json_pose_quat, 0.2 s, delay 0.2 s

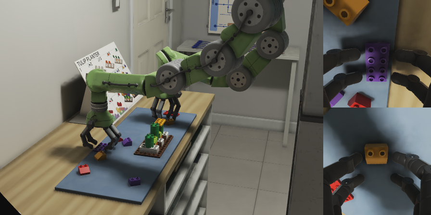R 454 -250 34, 0 0 -100, 57 82 0, 41, tips 18 -29 147, 18 29 147, -18 28 147, -18 -28 146. L 610 66 14, 0 0 -100, 100 -1 0, 42, tips 19 29 131, 18 -29 131, -18 -29 130, -18 29 130. Base. Camera -14 1462 724, 26 -90 -34, -96 -28 1
{"right": {"position": [0.454, -0.250, 0.034], "rotation": [0.001, -0.297, -0.955, -0.001], "gripper": 0.041, "thumb": [0.018, -0.029, 0.147], "index": [0.018, 0.029, 0.147], "middle": [-0.018, 0.028, 0.147], "ring": [-0.018, -0.028, 0.146]}, "left": {"position": [0.610, 0.066, 0.014], "rotation": [0.001, -0.709, -0.705, -0.001], "gripper": 0.042, "thumb": [0.019, 0.029, 0.131], "index": [0.018, -0.029, 0.131], "middle": [-0.018, -0.029, 0.130], "ring": [-0.018, 0.029, 0.130]}, "base": [0.000, 0.000, 0.000]}

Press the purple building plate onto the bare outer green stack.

{"right": {"position": [0.454, -0.250, 0.029], "rotation": [0.001, -0.297, -0.955, -0.002], "gripper": 0.013, "thumb": [0.018, -0.016, 0.147], "index": [0.018, 0.018, 0.147], "middle": [-0.018, 0.010, 0.147], "ring": [-0.018, -0.011, 0.146]}, "left": {"position": [0.610, 0.067, 0.007], "rotation": [0.000, -0.710, -0.705, -0.002], "gripper": 0.025, "thumb": [0.019, 0.019, 0.130], "index": [0.018, -0.019, 0.130], "middle": [-0.018, -0.021, 0.130], "ring": [-0.018, 0.019, 0.130]}}
